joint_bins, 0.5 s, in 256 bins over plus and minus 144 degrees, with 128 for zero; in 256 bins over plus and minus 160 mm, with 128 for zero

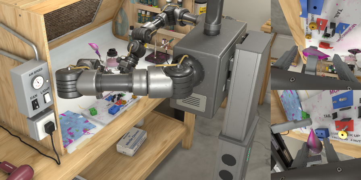R joints 84 31 -101 113 -34 -5 -9, 480 -2 117, 8 70 -71, -7 -70 -71, 35. L joints 87 29 -104 105 -32 10 -112, 487 4 120, -7 -71 -70, 99 -13 4, 85. Torso joints 721. Base. Camera -316 1232 1025, 42 -73 -53, -87 -49 -1

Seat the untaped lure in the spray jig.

128 128 128 128 128 128 128 75 128 128 128 128 128 128 128 179 128 128 128 128
